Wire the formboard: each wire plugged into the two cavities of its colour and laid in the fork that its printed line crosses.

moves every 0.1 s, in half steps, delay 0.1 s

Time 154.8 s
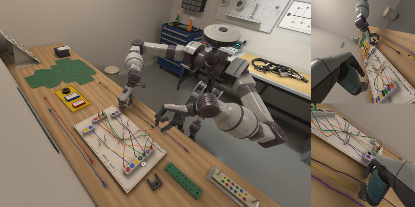C541 R468687444507599508431511428006t524539633i527578635m509554593e475622575 L525636360452579463573512432010t521463653i523421655m508446593e671636359

R497518501500498500500
R497526501
R497526501
R500518500
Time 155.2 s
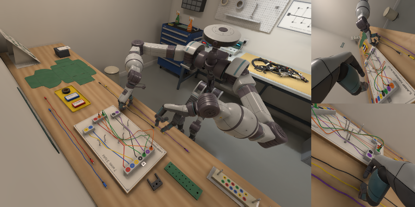C541 R468691444507599508432510427006t524539633i527577635m509554593e475623575 L525636360452579463573512432010t521463653i523421655m508446593e671636359

R500512500
R502508501i499501501
R502506501
Ri499502502
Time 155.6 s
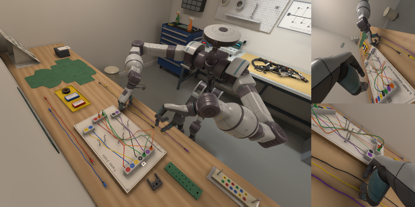C541 R468691444507600507432510427006t524539633i526577634m509554593e476624575 L525635360452579463573512432010t521463653i523421655m509446593e671636359

hold
Rt500504500i500499502
Rt500505500i500497501
Rt500505500i500496501
Rt500504500i500496500
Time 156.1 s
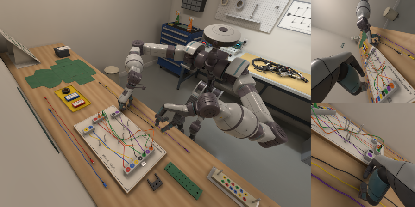C541 R468691444507600507432510427002t524543633i527575635m509554593e476623575 L525635360452579463573512432010t521463653i523421655m509446593e671636359

R502506501i500496501
Rt500503500i500496501
Rt500503500i500496501
Rt500504500i500496501
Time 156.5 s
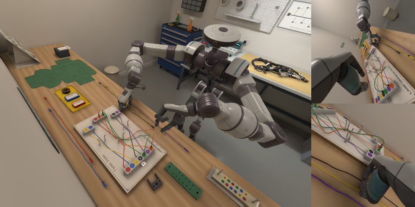C541 R468691444507600507432510427000t524546633i527570635m509554593e475623575 L525635360452579463573512432010t521463653i523421655m509446593e671636359

Rt500504500i500496501
Rt500504500i500497501
Rt501504498i501496498m500500498
Rt502512493i503488493m500499496
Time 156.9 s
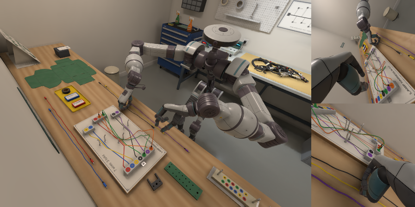C541 R468691444507600507432510427000t524550634i528567636m509554593e475623575 L525635360452579463573512432010t521463653i523421655m508446593e671636359

Rt503519488i504482488
Rt502521487i502480487m500500496
Rm500500496
Rm500500496
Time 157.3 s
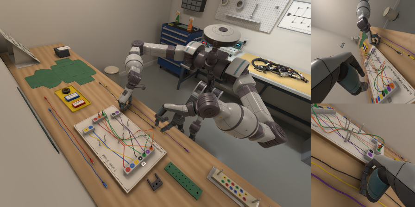C541 R468691444507599507432510427000t525550633i529565635m509554588e475623575 L525635360452579463573512432010t521463653i523421655m509446593e671636359

Rt504522486i504480486m500500496
Rm500500496
R498500499500500500500m500500496
R499492502m500500496
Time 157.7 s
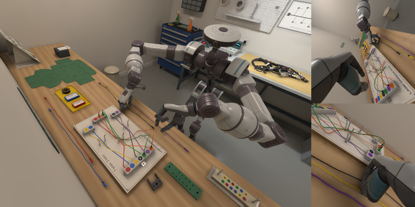C541 R468691444507599507432510427000t524550633i528565635m509554583e475623575 L525635360452579463573512432010t521463653i523421655m509446593e671636359

R499480502m500501497
R500456500
R504432497499500502500m500502498
R509410491495500504500m500501499
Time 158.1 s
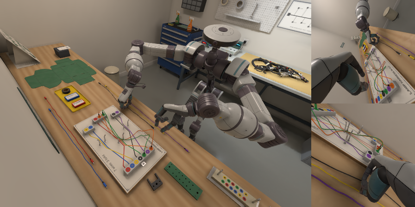C541 R468685444507600507432510427000t524551634i528565636m509555580e475621575 L525636360452579463573512432010t521463653i523421655m509446593e671636359

R516396486491500509500
R523382478486500513500e499460497
R528374474484500517500
R531368471482500517500
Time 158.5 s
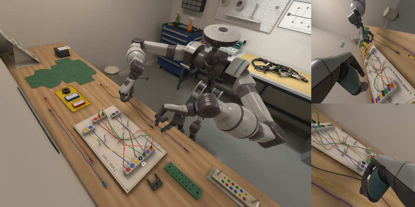C541 R471663440500600499432499427000t524551634i528565636m509556579e475614575 L525635360452579463573512432010t521463653i523421655m508446593e671636359

R533370472482500517500
R531368471482500517500e498460478
R531368471482500517500e499456477
R528366474482500517500e500454479
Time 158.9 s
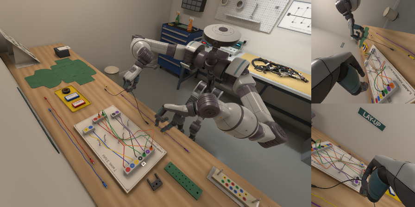C541 R477635434487598486433481428000t524551634i528565636m509556579e475606571 L525636360452579463573512432010t521463653i523421655m509446593e671636359

R522366480482500517500
R500372500483500516500
R478380524484500514500
R445404557488500510500
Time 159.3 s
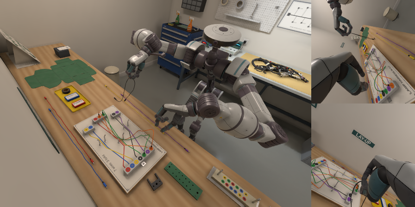C541 R479608431475593474436464432000t524551634i528565635m509556579e476599571 L525636359452579463573512432010t521463653i523421655m509446593e671636359

R421432580493500505500
R405456592496500503500e524512599
R404468594e527516598
R410478588e526516582
